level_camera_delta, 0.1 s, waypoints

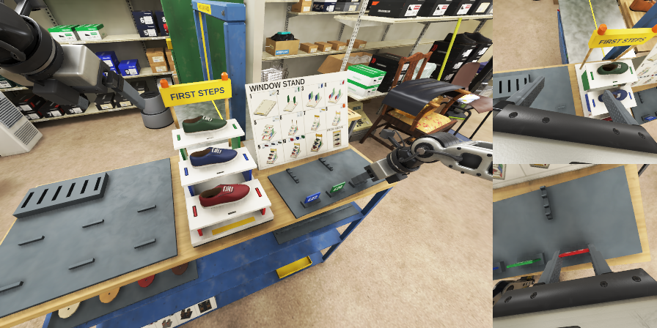R 385 434 390, -16 91 39, 92 0 40, 49. L -277 157 345, 0 79 62, 100 0 -1, 110. Base. Camera 1336, 0 69 72, 100 0 0

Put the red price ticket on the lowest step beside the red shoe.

R490484496500499500490 L500500501500499500500 B500500500
